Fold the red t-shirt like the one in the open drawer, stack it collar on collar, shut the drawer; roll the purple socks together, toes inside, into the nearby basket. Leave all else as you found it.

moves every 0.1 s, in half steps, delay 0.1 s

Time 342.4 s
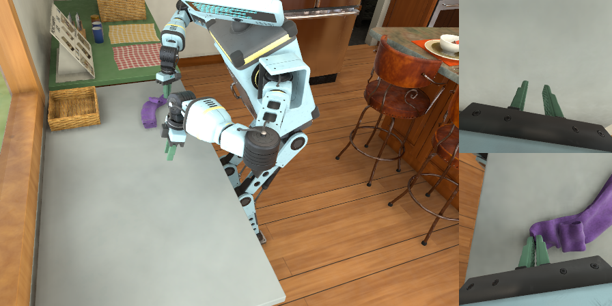C541 R435733621492599488442486420005e457651698 L459702478475596492531500405030e531652433

R499486498507500496500
R499486498509500495500
R497486497511500494500
R494486496510500492500
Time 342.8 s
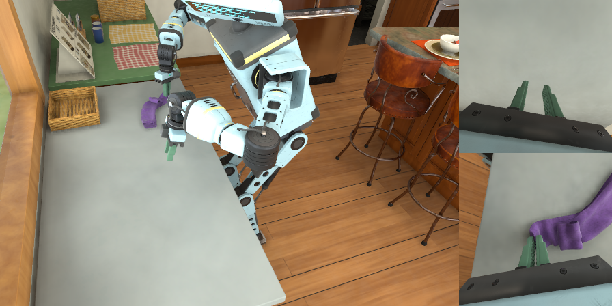C541 R435730620496600494442493419005e454650695 L459702478475596492531500405030e531652433

R492486494512500492500
R491486492512500492500
R491486492512500492500
R491488492513500489500
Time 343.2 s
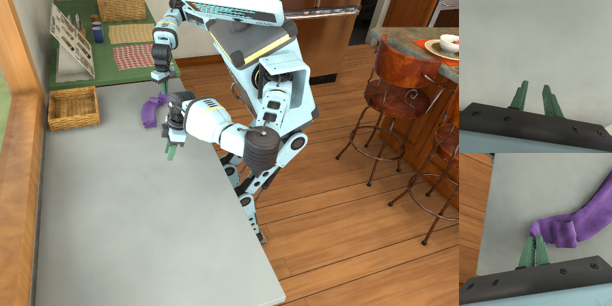C541 R433726619502600503442504419005e448647689 L459702478475596492531500405030e531652433

R490490491513500489500
R490490489515500489500
R490490489515500489500
R490492489516500490500
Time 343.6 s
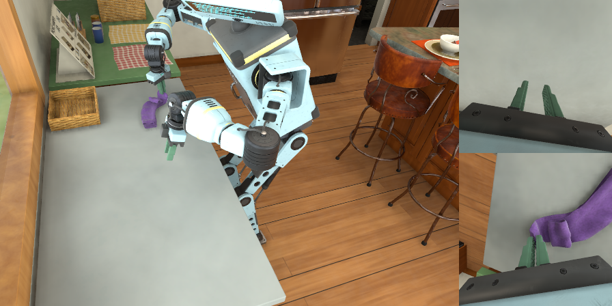C541 R431724617511598514443518420005e441646681 L459702478475596492531500405030e531652433

R488494489518500490500
R488496489517500488500
R490498489515500489500
R490500491515500489500e477494451
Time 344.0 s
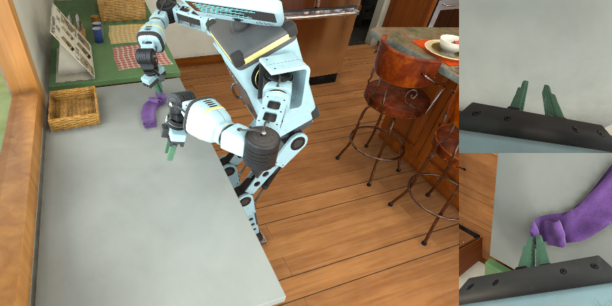C541 R429723614519595526445532423005e435645671 L459702478475596492531500405030e531652433

R490500491515500489500
R490500489515500489500
R490502491517500488500
R490502491516500490500
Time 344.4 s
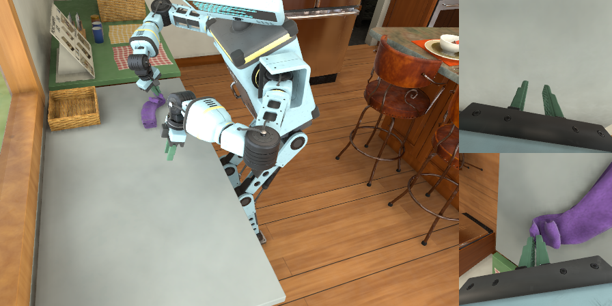C541 R427723612528589537448547428005e431645660 L459702478475597492531500405030e531651433

R492502490516500490500
R490502491515500489500
R490504491515500489500
R492506490515498489500
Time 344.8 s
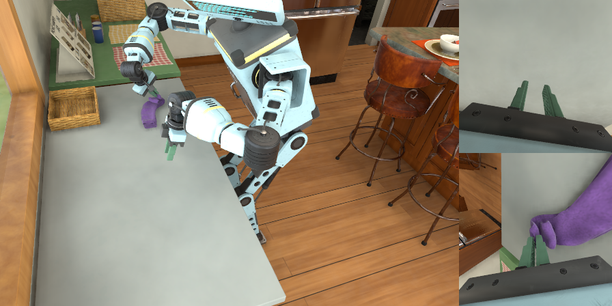C541 R425724609535581547453559434005e428647651 L459702478475596492531500405030e531651433

R493508492514498491500
R494508494512500492500
R494506496509500495500
R496504495507500496500
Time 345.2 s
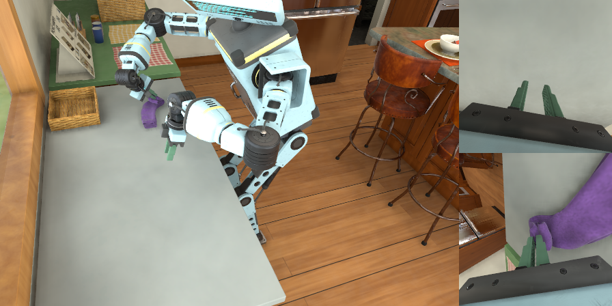C541 R424725608539574555457567440005e427650643 L459702478475596492531500405030e531651433

R498504494507500496500
R499504496505500496500
hold
hold
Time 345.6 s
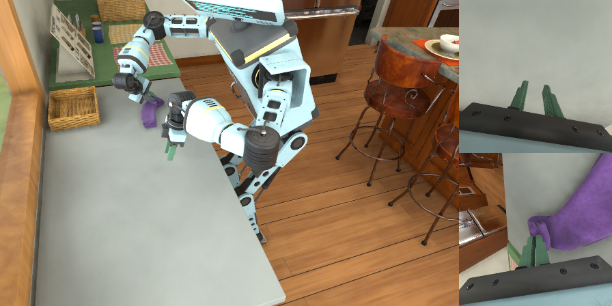C541 R423726607542571557459571442005e426652640 L459702478475596492531500405030e531651433

hold
R501496502500500500509
R502494506500500500515
R504494505
R503496503
